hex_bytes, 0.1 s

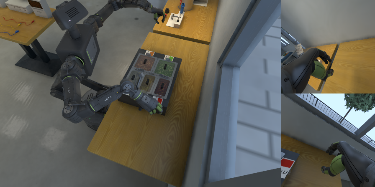R 70 812 418, 26 97 -2, 83 -23 -50, 50, tips 15 15 124, 23 79 125, 6 79 125, -10 40 66, -21 39 60. L 157 805 1228, 27 96 -4, -91 25 -32, 24, tips 15 -27 124, 24 -67 125, 6 -67 125, -10 -41 66, -21 -39 60. Base. Camera 1065, -1 84 54, 100 1 0

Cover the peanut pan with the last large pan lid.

8008008008008008007B8800800800800800800800800800800800800800800800800800800800800800C00800800800800800800800800800800800800800800800800800800
